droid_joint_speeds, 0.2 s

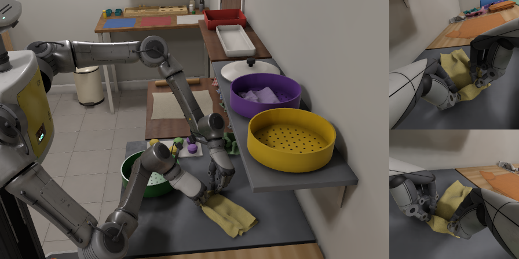R joints 36 23 -64 105 -1 -99 127, 613 -55 16, 30 27 -91, 66 -76 -1, 0, tips 17 42 133, 18 58 134, 7 48 68, -11 47 60. L joints 88 29 -130 74 26 19 93, 661 -13 16, -26 -17 -95, -54 84 0, 0, tips 17 -43 133, 18 -59 134, 7 -48 68, -11 -46 61. Torso joints 735. Base. Camera 524 -1027 919, 6 84 -54, 100 -9 -3

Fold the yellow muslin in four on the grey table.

[0.02, 0.00, 0.04, 0.06, 0.02, -0.07, -0.04, 1.00, 0.005, 0.005, 0.000, 0.000, 0.000, 0.000, 0.000, 0.000, 0.000, 0.000, 0.000, 0.000, 0.07, 0.04, 0.00, 0.08, -0.01, -0.01, 0.03, 1.00, 0.000, 0.000, 0.000, 0.000, 0.000, 0.000, 0.000, 0.000, 0.000, 0.000, 0.000, 0.000, 0.001, 0.000, 0.000, 0.00]
